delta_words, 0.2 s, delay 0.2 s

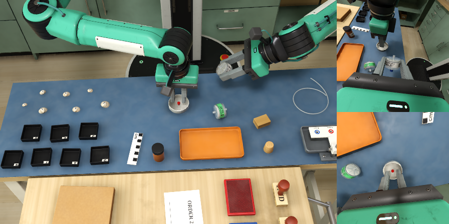R -16 911 697, 0 100 0, -99 0 11, 20. L 116 842 738, -81 59 8, 10 0 99, 41. Camera 948, -4 81 58, 100 5 0

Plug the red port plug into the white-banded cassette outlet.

R down 5 near 1 L left 2 close 10
